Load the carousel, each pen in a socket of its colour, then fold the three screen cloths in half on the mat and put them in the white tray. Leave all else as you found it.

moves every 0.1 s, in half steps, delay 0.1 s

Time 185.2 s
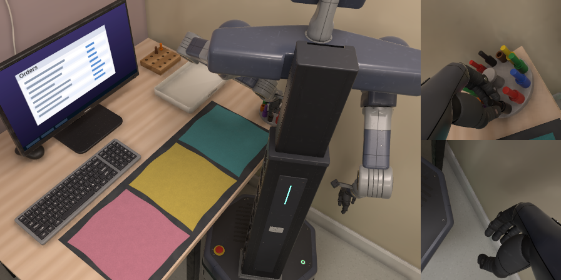C549 R648837457495596471514530595030t515524625i521569625m504569625r488570622l472572609e624722405 L573767522498600503449502414004t515462625i524442625m506444626r490457556l478459551e496709541

hold
Lt500496499i500502499m500502499
L500500498t499500500i500501500m500501500
Lt500502500i500498500m500498500
Lt500503500i500497500m500497500
Lt500503500i500496500m500496500
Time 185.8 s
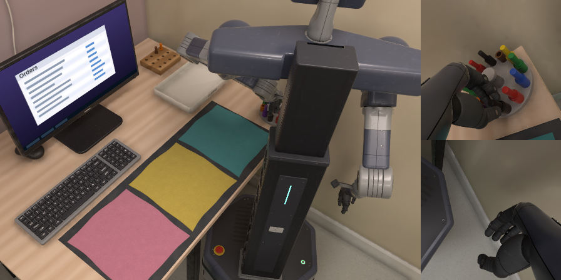C549 R648837457495596471514530595030t515524625i521569625m504569625r488570622l472572609e624722405 L573767522498600503449502414006t515463625i524441625m506443626r490457556l478459551e496709541

Lt500507500i500493500m500493500r500501502l500501501
Li500496501m500495500r500503503l501503503
Li500499500r500501505l500502505
Lr500501503
Lr499499505l500500502
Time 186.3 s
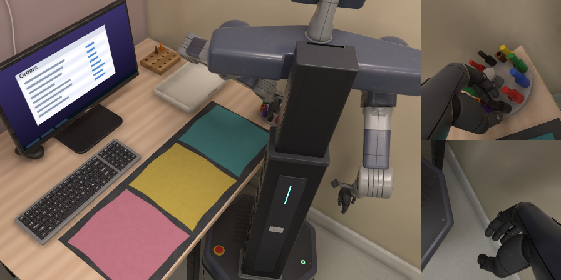C549 R648837457495596471514530595030t515524625i521569625m504569625r488570622l472572609e624722405 L573767522498600503449502414019t515470625i524435626m506436626r490459559l479461554e496709541

Lr500501505l500499503
Lr500501505
hold
Ll501500501
hold
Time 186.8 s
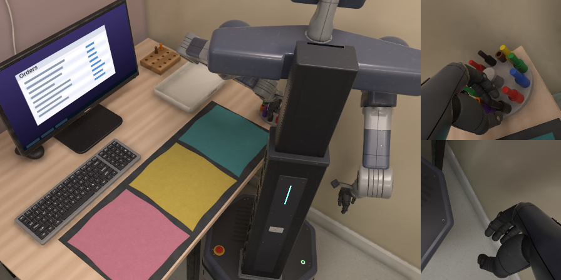C549 R648837457495596471514530595030t515524625i521569625m504569625r488570622l472572609e624722405 L573767522498600503449502414019t515471625i524436625m506436626r490460566l478460558e496709541

L500496498
L500490498l500501501
L498480500e501490504
L496468503e499484506
L489462510
L475464522
